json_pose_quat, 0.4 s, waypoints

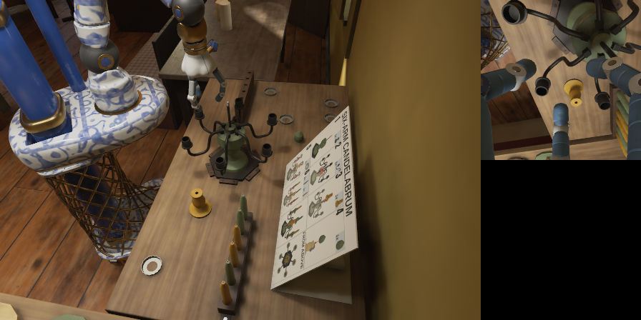R 296 -261 1023, 1 -1 -100, 22 -98 1, 57, tips 0 -36 147, 32 18 147, -32 18 146. Base. Camera 111 -998 1551, 24 64 -72, 91 -40 -5
{"arm": {"position": [0.296, -0.261, 1.023], "rotation": [0.004, 0.994, 0.110, 0.006], "gripper": 0.057, "thumb": [0.000, -0.036, 0.147], "index": [0.032, 0.018, 0.147], "middle": [-0.032, 0.018, 0.146]}, "base": [0.000, 0.000, 0.000]}

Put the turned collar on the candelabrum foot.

{"arm": {"position": [0.226, -0.345, 1.002], "rotation": [0.002, 0.993, 0.120, 0.001], "thumb": [0.000, -0.036, 0.146]}}
